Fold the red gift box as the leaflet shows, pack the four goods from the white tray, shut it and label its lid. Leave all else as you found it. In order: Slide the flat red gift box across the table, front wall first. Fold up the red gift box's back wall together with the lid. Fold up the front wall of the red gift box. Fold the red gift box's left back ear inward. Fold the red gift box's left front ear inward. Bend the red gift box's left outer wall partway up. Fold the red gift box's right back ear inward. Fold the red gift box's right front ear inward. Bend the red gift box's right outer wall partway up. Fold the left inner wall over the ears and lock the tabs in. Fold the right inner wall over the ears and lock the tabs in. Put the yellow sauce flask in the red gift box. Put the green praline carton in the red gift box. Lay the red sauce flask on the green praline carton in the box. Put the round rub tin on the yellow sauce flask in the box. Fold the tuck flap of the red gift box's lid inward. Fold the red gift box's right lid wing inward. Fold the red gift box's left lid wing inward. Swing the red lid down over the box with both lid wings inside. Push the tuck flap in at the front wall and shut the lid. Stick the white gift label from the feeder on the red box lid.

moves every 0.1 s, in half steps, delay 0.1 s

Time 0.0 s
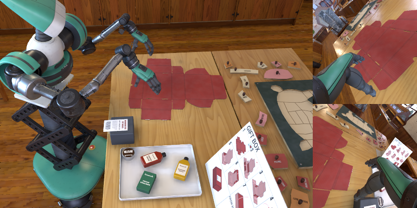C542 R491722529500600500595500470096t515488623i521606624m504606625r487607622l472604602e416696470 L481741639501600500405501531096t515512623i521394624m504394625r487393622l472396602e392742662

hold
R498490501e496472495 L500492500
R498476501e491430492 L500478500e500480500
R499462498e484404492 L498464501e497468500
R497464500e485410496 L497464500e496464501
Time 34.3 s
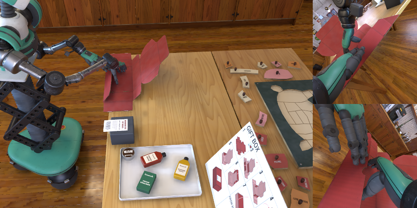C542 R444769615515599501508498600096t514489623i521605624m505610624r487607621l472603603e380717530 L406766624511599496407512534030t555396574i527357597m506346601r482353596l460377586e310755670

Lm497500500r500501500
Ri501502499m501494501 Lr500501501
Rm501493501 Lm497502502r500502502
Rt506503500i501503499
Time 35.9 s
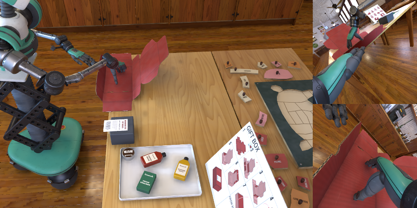C542 R444769615515599502507497600096t516488622i521605625m504606625r487607621l472603603e380717530 L381771641519593469413530540027t555396574i527357597m504351608r482356598l460377586e277730702

Ri500502499 L486502598516486501500e458442514
Rt503503500m500496501 L493504600524484495500e454456495
L497504600526484491500e460468483
Rt502504501 L504506592527484492500m500501500
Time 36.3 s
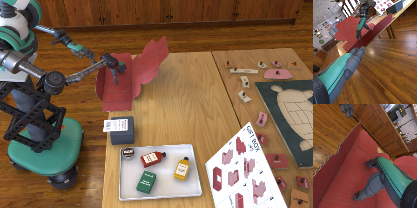C542 R444769615515599501507497600096t517488622i521604625m504606625r487607621l472603603e380717530 L378771665524596483410528533028t555396574i527357597m504350606r482356598l460377586e267715707

Ri500503499 L528500564522478496500m500497496
Ri500504499 L550496533516474501500
L562492516512474503500
L564492515514474505500
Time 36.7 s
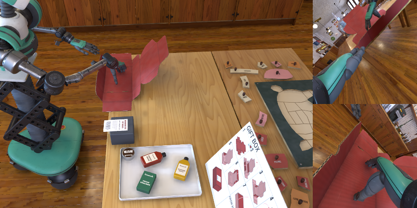C542 R443769615515599501507497600096t516488622i521607624m504606625r487607621l472603603e380717530 L384771674526596498406526523028t555396574i527357597m504350606r482356598l460377586e266722701

Ri500499500 L564494515512474503500
L558494511511476502500
Rt502504501m501497501 L536496508508486501500m500501500
L514498502m500497496
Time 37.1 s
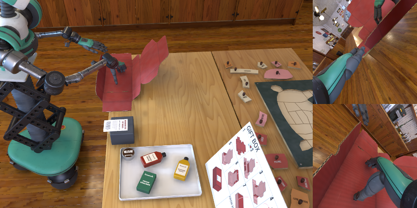C542 R444769615515599501507498600096t516488622i521606624m504606625r487607621l472603603e380717530 L397769677523597511403522508027t555396574i527357597m504351607r482356598l460377586e280740691

L503500500500500500500
L500502500
hold
hold
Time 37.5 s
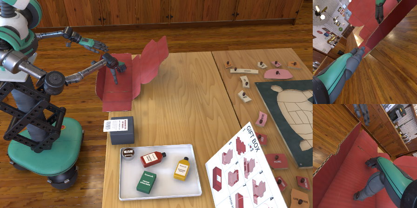C542 R444769615515599501507498600096t517489622i521606624m504606625r487607621l472603603e380717530 L397770677523597511403522508028t555396574i527357597m504350606r482356598l460377586e280740691

hold
hold
hold
hold
Rt501504501
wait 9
Rm500497501
hold
hold
hold
hold
R500514493m501497501 L508500501501502502500
R501502482 L544496512499514506500
R505490466m501497501 L581492525498526511500
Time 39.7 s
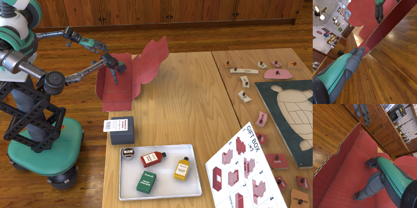C542 R443768614515599501507498600096t516492623i521606624m504606626r487607621l472603603e380717529 L400770678522597510403521511028t555396574i527357597m504350606r482356598l460377586e284740695

R508492454 L601486532500532513500
R507502452t499497500m500501500 L604484532501532514500
R502516466t498496500m499502499 L607482533501532514500e633474548
R499520486t498496500 L607484533498534514500e634474525
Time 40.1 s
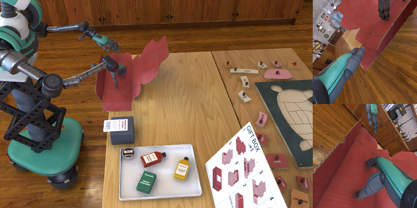C542 R445769606514599501507498600096t516489623i521606624m504606626r487607621l472603603e378717524 L421767685513599507406510533028t555396574i527357597m504350606r482356598l460377586e312736709

R499518496 L611486532498534514500m500501500e635476504
L614488530497532512500m500497496
Rt500498499 L612496516494528509500
Rm501501500 L606508498491524504500
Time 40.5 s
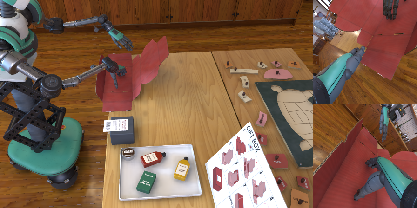C542 R445769606515599502507497600096t515489623i521606624m503606625r487607621l472603603e377717524 L441764691505600503414503551027t555396574i527357597m504351608r482356598l460377586e334732709

L595528474484516499500
Rm501501501 L581542452479508496500
Rt501497499 L543540431485504496500
L503528423495506496500
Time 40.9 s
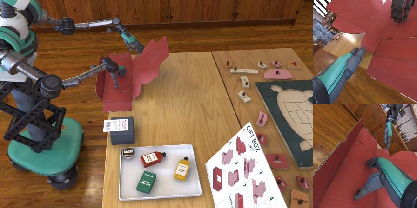C542 R445769605515599502508497600096t515489623i521606624m504606625r487607621l472603603e377717524 L459771682504599490420509559028t555396574i527357597m504350606r482356598l460377586e357728696

L467518455502514496500
L443518490506526498500i503501502
Rm500502501 L435516506509534498500i509502503
L434514505510538500500i511506509
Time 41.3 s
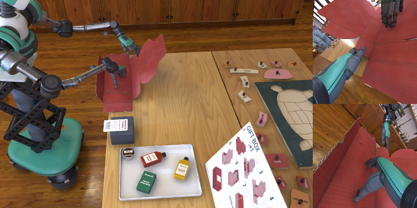C542 R445769605515599503507496600096t515484621i521606624m506605625r487607621l472603603e377717523 L451770679508599490428513568032t555396574i517349585m504350606r482356598l460377586e349732699

Rt501503501m498503501 L441502494510538503500i513509514
L459470485506532501500i507506507
Rt501501500 L472464466502524503500
Rm498502500 L479470448501516502500i502502502
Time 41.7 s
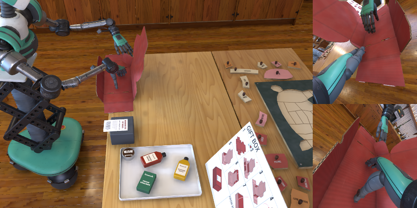C542 R445769605515599503507496600096t515485622i521606624m505606626r487607621l472603603e377717523 L441768677506600493444509582027t555396574i529359600m504350606r482356598l460377585e345732702

Rt501499499m498502500 L483478430502500503500
Rt501498499 L486486421504484505500
Rt501499499 L489494416506472505500i500501500
Rm498502501 L491502417508468507500i498497497m501496495
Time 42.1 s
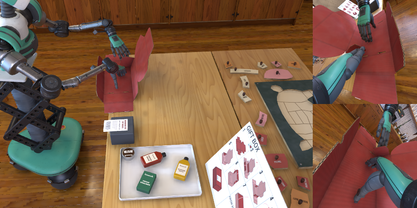C542 R445769605515599503507496600096t515484620i521606624m504607625r487607621l472603603e377717523 L437764660503600496438505578026t555396574i530361601m503350607r482356598l460377586e344734700

L497508430506468505500i497496496m501496494
L504512445504472505500m501496494
Rm498501500 L507516455502478503500m501496494
L508518464500482500500i499500499m501496493
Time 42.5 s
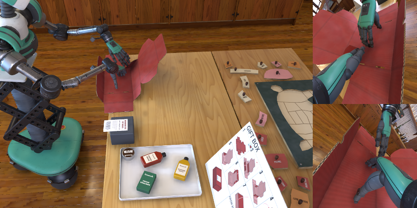C542 R445769605515599503507496600096t515484620i521606624m504607625r487607621l472603603e377717523 L437766647500600500423500564028t555396574i527357598m504349605r482356598l460377585e345738695

L506512478500488500500m501496493
Rm499500501 L500502497498496501500m501497493
L483484528495500504500
L468470554490500507500
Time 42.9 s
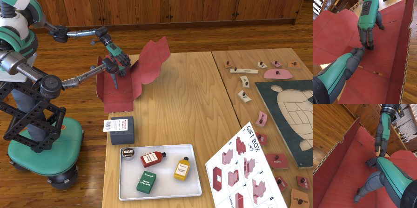C542 R445769605515599503507496600096t515484620i521606624m503608625r487607621l472603603e377717523 L437767645500600499420501560030t555396574i527357597m505346601r482356598l460377585e344739693

L469464568487496510500m500499497
Rm500499501 L471470572484490512500m500501502
L466480568478488511500m499501504
Rm500499501 L455490561472488506500m499502504
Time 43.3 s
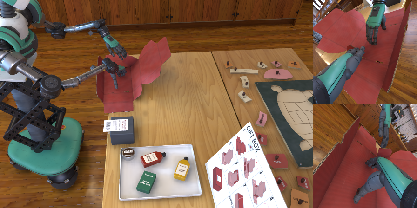C542 R445769605515599503507496600096t515484620i521606624m504607625r487607621l472603603e377717523 L428759660494599486416502555030t555396574i527357597m505346600r482356598l460377585e335736703

L446496558465488504500m499502503
R500514500t499500500 L439500555466490501500m500500501e411512511
Rm500498501 L436510548474490495500
L434522542487490490500
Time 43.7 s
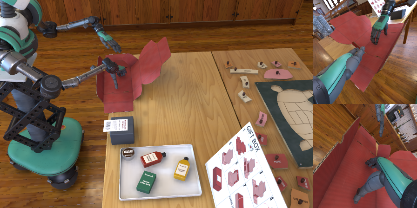C542 R445769605515599503507496600096t515484620i521606624m504607625r487607621l472603603e377717523 L418758669496594466413513547029t555396574i527357597m504347602r482356598l460377585e322738707

L431536539502490483500
L431546534513490480500
L430550533516490478500
L435548533517492480500
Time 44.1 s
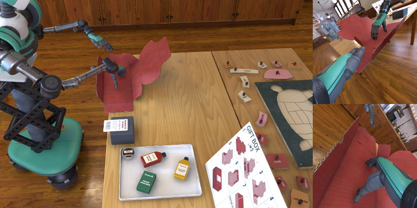C542 R445769605515599503507495600096t515483620i521606624m504607625r487607621l472603603e377717523 L402767678514594469412526540030t555396574i527357597m504346602r482356598l460377585e292739701

Rm500498501 L460532523512494486500
L488512507505498496500
hold
L503502500
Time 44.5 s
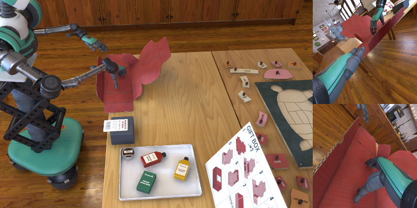C542 R445769605515599503507496600096t515484620i521606624m504607625r487607621l472603603e377717523 L396771681520595475413529540029t555396574i527357597m504346602r482356598l460377585e284738697

Rm500497502
L496504498502498499500
L464518479508488497500
L432534459515478494500e404488415
